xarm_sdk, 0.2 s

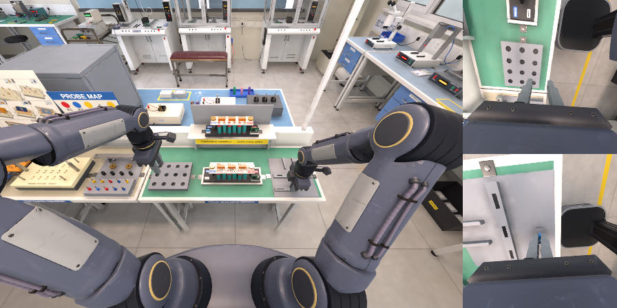R 414 -274 30, 0 0 -100, -100 1 0, 4. L 418 272 187, 0 0 -100, -100 0 0, 30. Base. Head 0 50. Camera 50 0 697, 64 0 -77, 0 -100 0
right.set_servo_cartesian([414.4, -273.9, 29.5, -179.8, 0.1, -90.3])
right.set_gripper_position(33)
left.set_servo_cartesian([417.7, 272.2, 186.5, 180.0, -0.1, -90.1])
left.set_gripper_position(231)
base.move(0.0, 0.0, 0.0)
head.move(0.0, 49.9)

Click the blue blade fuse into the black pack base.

right.set_servo_cartesian([414.4, -269.9, 49.4, -179.7, 0.1, -90.3])
right.set_gripper_position(0)
left.set_servo_cartesian([417.6, 272.3, 186.6, 180.0, -0.1, -90.1])
